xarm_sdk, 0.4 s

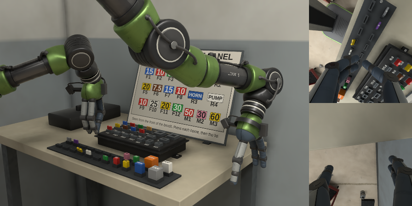R 568 -399 5, 0 0 -100, 100 0 0, 126, tips 0 -75 146, 12 74 147, -12 74 147. L 399 11 85, -4 -3 -100, 92 39 -5, 6, tips 0 12 145, 12 -11 147, -12 -11 147. Base. Camera -225 -773 376, 73 64 -22, 66 -75 -1
right.set_servo_cartesian([568.5, -399.3, 5.2, -179.9, -0.1, 90.0])
right.set_gripper_position(850)
right.move_thumb(0.0, -74.8, 145.6)
right.move_index(11.5, 73.6, 146.7)
right.move_middle(-11.5, 73.6, 146.7)
left.set_servo_cartesian([399.1, 10.7, 84.7, -177.0, 0.9, 112.9])
left.set_gripper_position(43)
left.move_thumb(0.0, 12.3, 145.0)
left.move_index(11.5, -11.2, 146.8)
left.move_middle(-11.5, -11.2, 146.5)
base.move(0.0, 0.0, 0.0)

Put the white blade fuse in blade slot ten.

right.set_servo_cartesian([568.4, -399.3, 5.2, -179.9, -0.1, 90.0])
left.set_servo_cartesian([367.7, -3.8, 53.7, -173.6, 0.1, 131.4])
left.set_gripper_position(46)
left.move_thumb(0.0, 12.3, 146.1)
left.move_index(11.5, -11.0, 146.5)
left.move_middle(-11.5, -12.2, 146.5)
base.move(0.1, 0.1, 0.0)
